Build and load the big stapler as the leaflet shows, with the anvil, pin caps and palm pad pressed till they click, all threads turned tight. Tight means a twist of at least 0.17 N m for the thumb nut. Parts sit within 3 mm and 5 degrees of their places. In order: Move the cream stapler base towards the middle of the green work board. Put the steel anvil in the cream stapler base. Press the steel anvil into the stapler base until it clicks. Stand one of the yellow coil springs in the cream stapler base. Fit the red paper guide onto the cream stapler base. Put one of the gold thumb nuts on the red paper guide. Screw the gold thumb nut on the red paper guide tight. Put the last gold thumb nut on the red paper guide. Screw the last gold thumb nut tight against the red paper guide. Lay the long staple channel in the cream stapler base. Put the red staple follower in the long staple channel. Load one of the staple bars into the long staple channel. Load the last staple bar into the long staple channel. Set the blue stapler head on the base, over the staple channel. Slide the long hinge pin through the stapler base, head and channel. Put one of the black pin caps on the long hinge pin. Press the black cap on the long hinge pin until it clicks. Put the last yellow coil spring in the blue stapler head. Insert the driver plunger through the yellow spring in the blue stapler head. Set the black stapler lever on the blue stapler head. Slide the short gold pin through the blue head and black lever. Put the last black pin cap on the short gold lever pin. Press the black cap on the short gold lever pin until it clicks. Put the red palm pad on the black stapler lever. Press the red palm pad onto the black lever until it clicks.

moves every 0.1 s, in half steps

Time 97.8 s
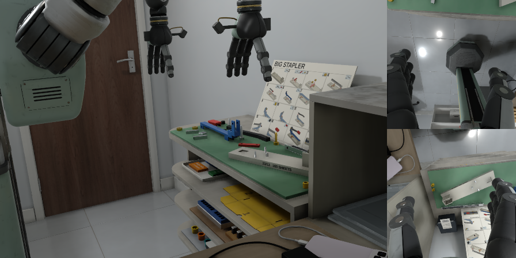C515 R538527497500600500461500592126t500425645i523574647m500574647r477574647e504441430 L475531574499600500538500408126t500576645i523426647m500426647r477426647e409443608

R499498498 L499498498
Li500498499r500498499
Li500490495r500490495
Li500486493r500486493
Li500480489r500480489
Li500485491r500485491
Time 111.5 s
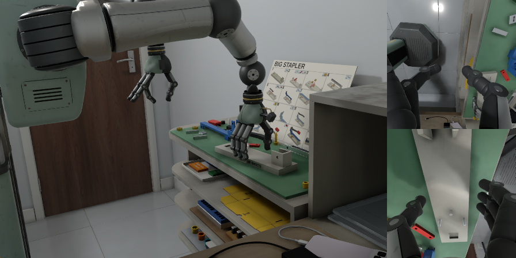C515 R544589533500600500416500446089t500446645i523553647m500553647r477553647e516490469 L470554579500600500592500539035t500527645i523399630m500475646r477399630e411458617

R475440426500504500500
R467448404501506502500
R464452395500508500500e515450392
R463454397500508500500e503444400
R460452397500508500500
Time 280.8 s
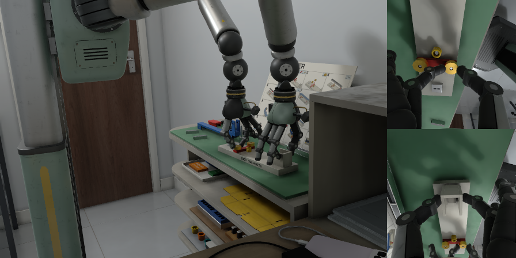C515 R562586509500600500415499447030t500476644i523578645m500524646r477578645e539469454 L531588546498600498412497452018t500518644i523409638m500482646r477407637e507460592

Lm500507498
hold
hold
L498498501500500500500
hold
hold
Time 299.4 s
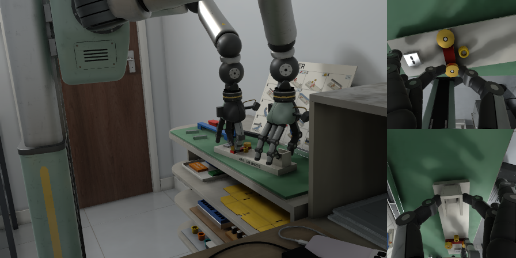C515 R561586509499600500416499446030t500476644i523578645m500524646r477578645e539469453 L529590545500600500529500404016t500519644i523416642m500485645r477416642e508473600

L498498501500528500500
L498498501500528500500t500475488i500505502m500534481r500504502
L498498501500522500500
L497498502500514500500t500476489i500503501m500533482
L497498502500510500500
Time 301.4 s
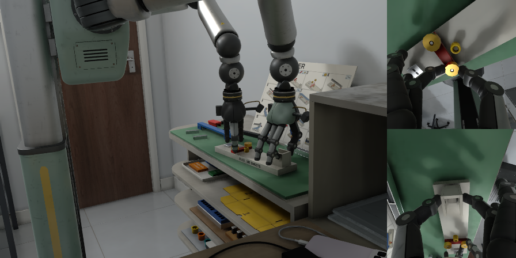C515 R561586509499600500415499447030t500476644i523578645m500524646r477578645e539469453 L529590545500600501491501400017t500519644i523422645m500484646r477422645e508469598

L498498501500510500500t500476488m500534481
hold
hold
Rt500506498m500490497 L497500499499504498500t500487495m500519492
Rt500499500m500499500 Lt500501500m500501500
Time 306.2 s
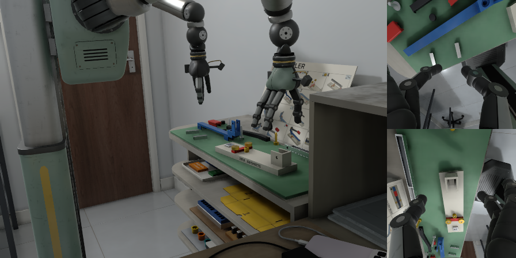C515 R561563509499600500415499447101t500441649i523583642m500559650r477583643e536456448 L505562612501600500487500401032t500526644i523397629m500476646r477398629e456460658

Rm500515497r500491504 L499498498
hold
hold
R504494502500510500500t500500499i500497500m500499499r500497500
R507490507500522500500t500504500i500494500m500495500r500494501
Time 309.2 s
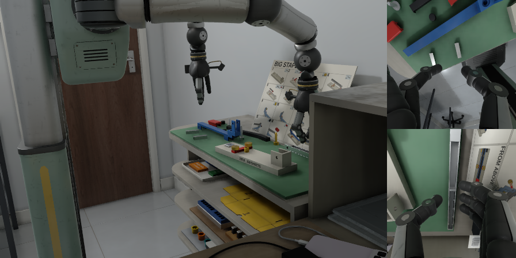C515 R586585535503600501588497548028t500475644i523521646m500521646r477521646e540487480 L505563612500600500487500401032t500526644i523397629m500476646r477398629e456459658

R506522506502518499500t500501500
R500518500
hold
hold
hold
hold
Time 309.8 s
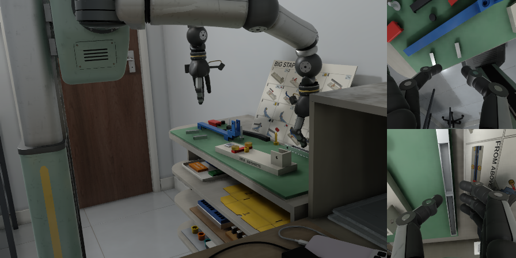C515 R587588536504600502591496541028t500476644i523522647m500522646r477522646e539489483 L505563612500600500487500401032t500526644i523397629m500476646r477398629e456459658

R493506497
R491516497502500499500
R492526496
R495530496
R495528496
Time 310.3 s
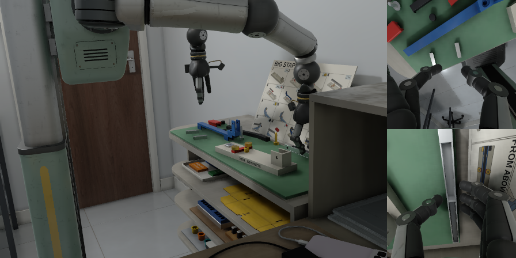C515 R586593536504600502591495541028t500476644i523522647m500522646r477522646e539492482 L505563612500600500487500401032t500526644i523397629m500476646r477398629e456459658

R496520498
hold
R498500497
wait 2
Ri500498500m500499500r500499500
Rt500504500i500495500m500496500r500496500
hold
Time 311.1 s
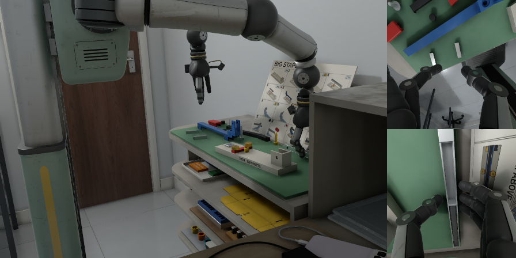C515 R586596536504600502591495541026t500477644i523520647m500521646r477521646e538494483 L506563612500600500487500401032t500526644i523397629m500476646r477398629e456459658

Ri500495500m500496500r500496500
Rt500504500i500495500m500496500r500496500
Ri500495500m500496500r500496500
Rt500504501i500499500m500496500r500496500
Rm500495500r500496500
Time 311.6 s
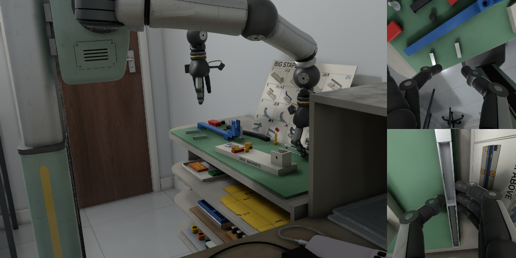C515 R586596536504600502591495541016t500481644i523514647m500515646r477516646e538494483 L506563612500600500487500401032t500526644i523397629m500476646r477398629e456459658

Rt500499500i500501500m500495500r500499500
Rt500504498i500497499m500498499r500498499
Rt500512495i500492498m500495498r500494498
Rt500520491i500489496m500491496r500491496
Rt500521491i500489496m500490496r500490496
Rr500490496
Ri500489496m500490496
Rm500489496
R499496498
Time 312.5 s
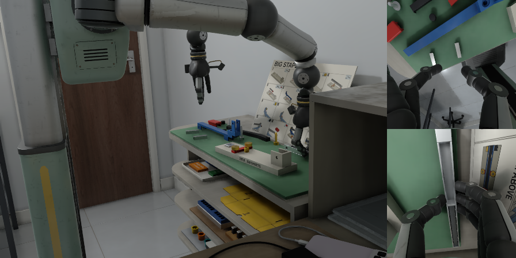C515 R586596536504600502591495541012t500484644i523513646m500513646r477514646e538494483 L506563612500600500487500401032t500526644i523397629m500476646r477398629e456459658

R499476498
R498452497
R498424497
R491404494500496500500e511438483
R477402491499480498500e507414474
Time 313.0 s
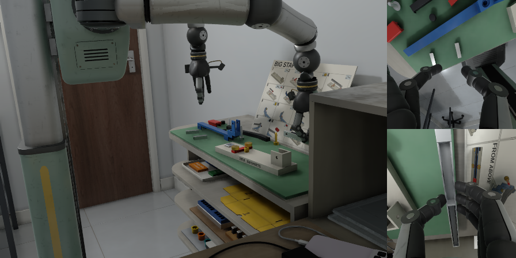C515 R586585536504600502591495541012t500483644i523513646m500513646r477514646e540485478 L506563612500600500487500401032t500526644i523397629m500476646r477398629e456459658

R461420485497462499500e503418469
R452442482497446502500e499438477
R453462481495434503500
R457472483497428502500
R460474486497428502500
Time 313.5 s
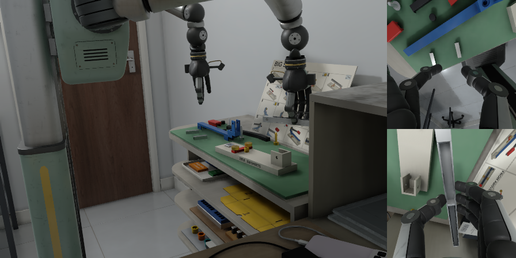C515 R575567532503600502558497581012t500484644i523513646m500513646r477514646e540469469 L506563612500600500487500401032t500526644i523397629m500476646r477398629e456459658

R457478486496428501500
R458480487497428502500e494470492
R461484488498428501500e493466493
R461484488498428501500
R459486489498426501500e496486491
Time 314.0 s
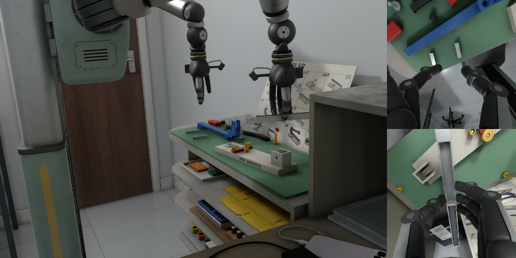C515 R564562529501600501494499600012t500484644i523513646m500513646r477514646e538460465 L506563612500600500487500401032t500526644i523397629m500476646r477398629e456459658

R460490491498428504500
R460492491498428504500
R461492492499426503500
R460494493499426503500
R461496495499428503500e495480503
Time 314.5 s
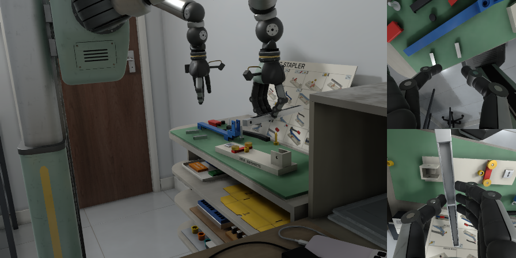C515 R555561527499600499437500577012t500484644i523513646m500513646r477514646e537456462 L506563612500600500487500401032t500526644i523397629m500476646r477398629e456459658

R463498496501428502500e494480506
R463498496501426502500e494482506
R467500498501428504500e496486508
R471504500501428504500e497490514
R479508504502426503500e498492518
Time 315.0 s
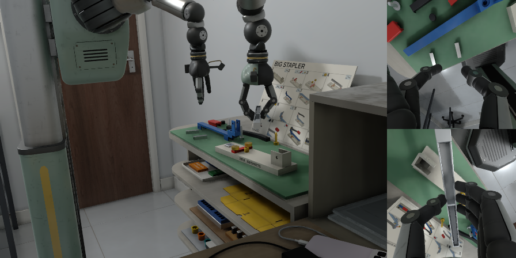C515 R545561527496600498401497513012t500484644i523513646m500513646r477514646e536451464 L505563612500600500487500401032t500526644i523397629m500476646r477398629e456459658

R488512508502426503500e498494523
R499520513502426503500e501502531
R509528518503432505500e503508537
R513544516502450503500e509530535
R512558511503470501500e515556523
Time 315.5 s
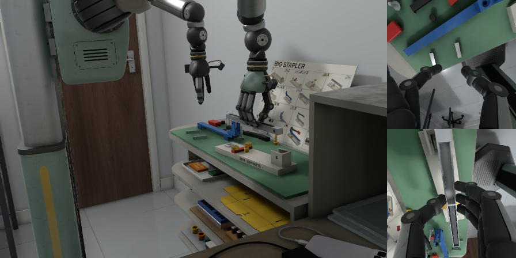C515 R546569531494600497412494453012t500484644i523513646m500513646r477514646e536453472 L505563612500600500487500401032t500526644i523397629m500476646r477398629e457459658

R506556506503488501500e515556512
R502542499e509540511
R499520498e504520507
hold
R497498499
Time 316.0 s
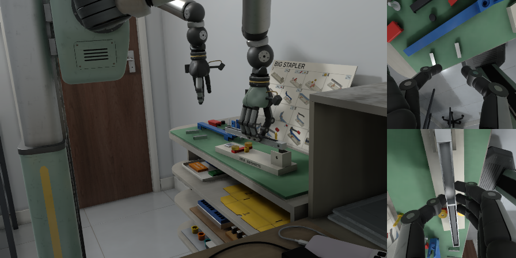C515 R547579532494600497415494448012t500484644i523513646m500513646r477514646e539462474 L506563612500600500487500401032t500526644i523397629m500476646r477398629e457459658

hold
hold
R501500497
R501502497499500498500
R499504498
hold
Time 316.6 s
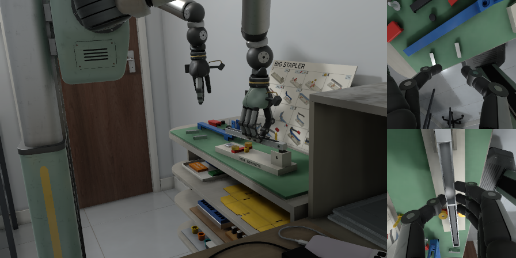C515 R547579532495600497415494448012t500484644i523513646m500513646r477514646e539462475 L506563612500600500487500401032t500526644i523397629m500476646r477398629e457459658

R499502498
R499504498
R498506497
R498506497
R498506497
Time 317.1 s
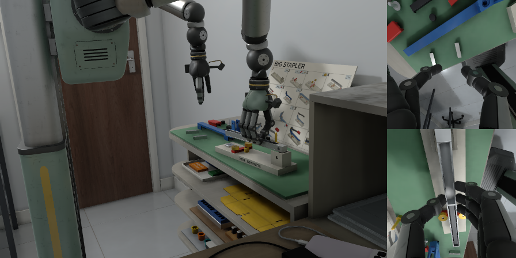C515 R547581532495600497415494448012t500484644i523513646m500513646r477514646e539463475 L506563612500600500487500401032t500526644i523397629m500476646r477398629e457459658

R499506498
R499508498
R499508498
R498506497
R498506497
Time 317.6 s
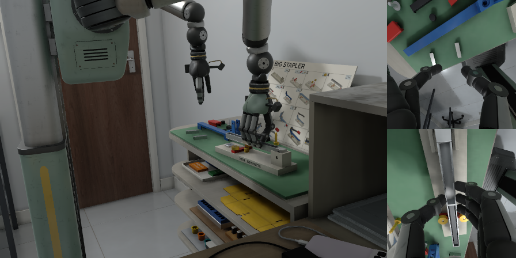C515 R547584532495600497415494448012t500484644i523513646m500513646r477514646e539465476 L506563612500600500487500401032t500526644i523397629m500476646r477398629e457459658

R498506497
R499508498
R499508498
R499506498
R499504496t500519492m500488495
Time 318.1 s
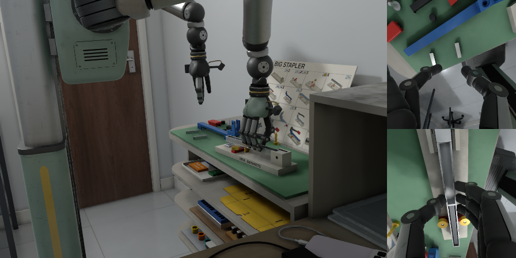C515 R547586532495600497415494448012t500484644i523513646m500513646r477514646e539467476 L506563612500600500487500401032t500526644i523397629m500476646r477398629e457459658

hold
R499498496
hold
hold
hold
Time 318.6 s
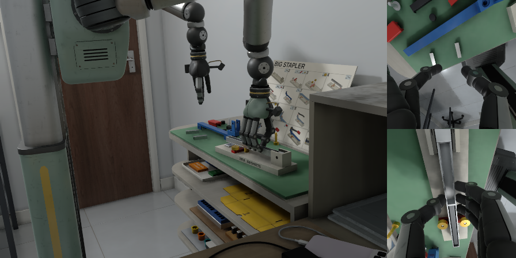C515 R547587531495600497415494448012t500483644i523513646m500513646r477514646e539467476 L506563612500600500487500401032t500526644i523397629m500476646r477398629e457459658

R499498498t500510497i500494498m500494498r500495499 L514498496500498500500t500504500m500496500
Rt500500499i500499500m500499500r500499500 L527500494500492500500
Rt500499500i500501500m500501500r500501500 L530504494498472501500
L524508496499452503500
Rt500500499i500501500m500501500r500501500 L519510497499438503500
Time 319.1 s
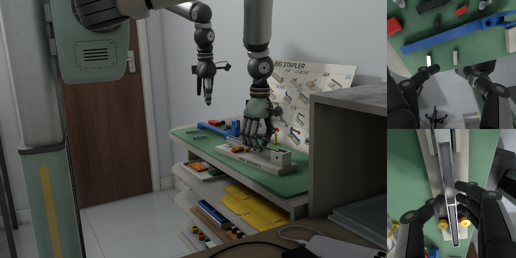C515 R547587531495600497415494448016t500481645i523514647m500514647r477515647e539467476 L511564612499600499507499400039t500530644i523397629m500473646r477398629e461460656

Rt500499500i500501500m500501500r500501500 L518508495499430503500
Rt500496500i500505500m500505500r500504500 L517504496499426503500
Rt500496500i500504500m500504500 L517504496499426503500
Rt500497500i500504500m500504500r500504500 L517504496499426503500e518508491
R498496497t500499500i500503500m500503500 L515504497501426504500e518506491
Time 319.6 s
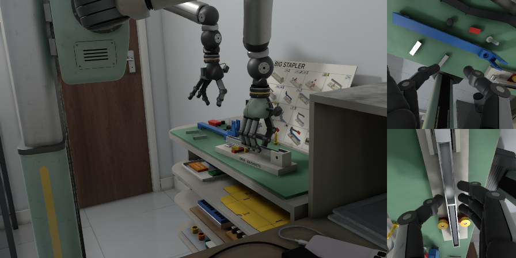C515 R547587531495600497415494448023t500478645i523518647m500519647r477519647e539467476 L516566611497600497568500427040t500530644i523397629m500472646r477398629e465463655

R499478491r500502500 L515502497501426504500e516508492
R498460482502504499500 L514502496501426504500
R492456452501512497500i500501500 L514502496501426504500
R488458421501520497500 L514502496502428506500
R486458399501530497500 L514502496502428506500
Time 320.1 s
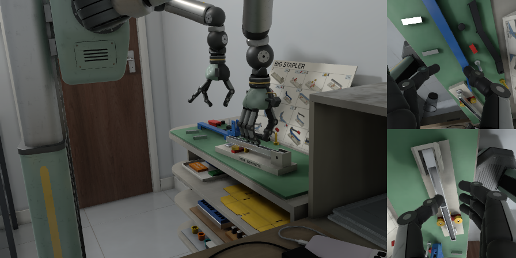C515 R546577519497600498409496458026t500477645i523521647m500521647r477521647e539461464 L521567611495600495600505493040t500530644i523397629m500472646r477398629e469466653

R486456389501538497500e481492374 L514502496502428506500
R486456385501540497500e470496368 L512502497503426508500
R485456387501538497500e459488381 L512502497503426508500
R486460399499534498500e455484400 L515504497504426507500
R487466415499526498500 L513506498504426507500
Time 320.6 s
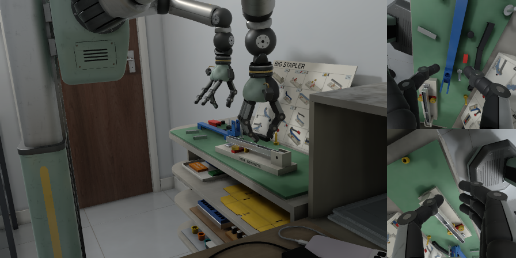C515 R543567492499600500401499489026t500477645i523521647m500521647r477521647e529457430 L525568610492599493584510553040t500530644i523397629m500472646r477398629e472470651

R490474437500516500500 L513504498504426507500e519498485
R493482457500510500500 L514504500503426508500e517492486
R496490476 L514504500504428509500e517500489
R498496494 L513506498506426508500e517512489
L513508498506426508500e515514490
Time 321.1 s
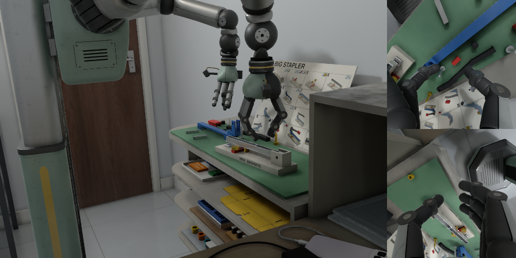C515 R542563482499600500400499498026t500477645i523521647m500521647r477521647e523457419 L530570610490599491523511597040t500530644i523397629m500472646r477398629e476470649

L512508499506426508500e517508486
L514506500506428508500e517500486
L515508497507428510500e521506484
L515512497507428510500e521518484
L518520498507432510500e522526483
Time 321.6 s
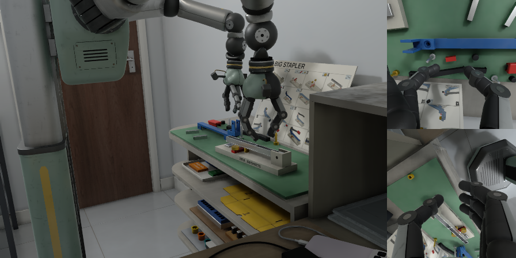C515 R542563482499600500400499498026t500477645i523521647m500521647r477521647e523457420 L534573610487599489456505590040t500530644i523397629m500472646r477398629e480473646

L519542499504454507500e526532481
L518562498501480502500
L509562499500494500500
L500546500
L497522499
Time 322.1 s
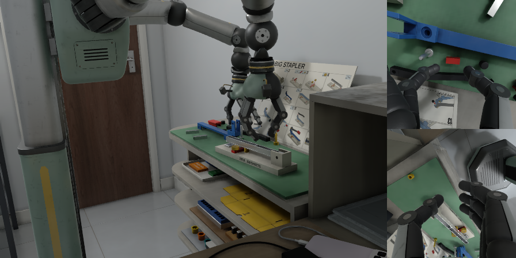C515 R542563482499600500400499498026t500477645i523521647m500521647r477521647e523456420 L538586609486598488443502582040t500530644i523397629m500472646r477398629e485481642

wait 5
L498498501
hold
L498498501
hold
hold
